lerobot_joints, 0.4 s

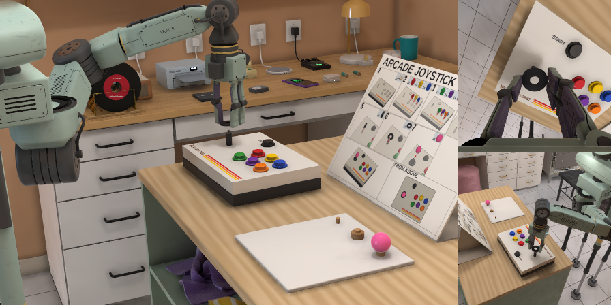R joints -69 106 71 99 -110 -106 117, 678 139 129, 0 -1 -100, 47 -88 1, 41. Torso joints 584. Base. Camera -41 -1439 602, 39 87 -31, 90 -43 -5
{"j1.pos": -69.4, "j2.pos": 106.4, "j3.pos": 70.7, "j4.pos": 98.6, "j5.pos": -110.0, "j6.pos": -105.6, "j7.pos": 117.1, "grip.pos": 35, "t1.pos": 583.9, "forward.pos": 0.0, "left.pos": 0.0, "turn_left.pos": 0.0}

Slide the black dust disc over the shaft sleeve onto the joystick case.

{"j1.pos": -69.7, "j2.pos": 105.7, "j3.pos": 71.2, "j4.pos": 99.2, "j5.pos": -109.1, "j6.pos": -105.2, "j7.pos": 117.3, "grip.pos": 27, "t1.pos": 584.2, "forward.pos": 0.0, "left.pos": 0.0, "turn_left.pos": 0.0}
